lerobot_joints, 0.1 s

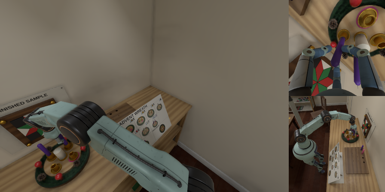R joints -22 55 57 -14 50 -80, 684 233 161, 29 -5 -96, -30 94 -14, 30, tips 0 -24 146, 19 12 147, -20 11 147. Torso joints 315. Base. Camera 30 148 782, 56 -57 -60, -71 -70 0
{"j1.pos": -21.8, "j2.pos": 55.2, "j3.pos": 56.8, "j4.pos": -13.7, "j5.pos": 49.9, "j6.pos": -79.8, "grip.pos": 21, "thumb_x.pos": 0.0, "thumb_y.pos": -23.7, "thumb_z.pos": 146.1, "index_x.pos": 19.3, "index_y.pos": 11.5, "index_z.pos": 146.5, "middle_x.pos": -19.8, "middle_y.pos": 11.2, "middle_z.pos": 146.8, "t1.pos": 314.9, "forward.pos": 0.0, "left.pos": 0.0, "turn_left.pos": 0.0}

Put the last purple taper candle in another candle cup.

{"j1.pos": -21.8, "j2.pos": 55.1, "j3.pos": 56.8, "j4.pos": -13.7, "j5.pos": 50.0, "j6.pos": -79.8, "grip.pos": 23, "thumb_x.pos": 0.0, "thumb_y.pos": -23.5, "thumb_z.pos": 145.9, "index_x.pos": 20.8, "index_y.pos": 12.6, "index_z.pos": 146.6, "middle_x.pos": -21.5, "middle_y.pos": 12.0, "middle_z.pos": 146.8, "t1.pos": 314.9, "forward.pos": 0.0, "left.pos": 0.2, "turn_left.pos": 0.0}
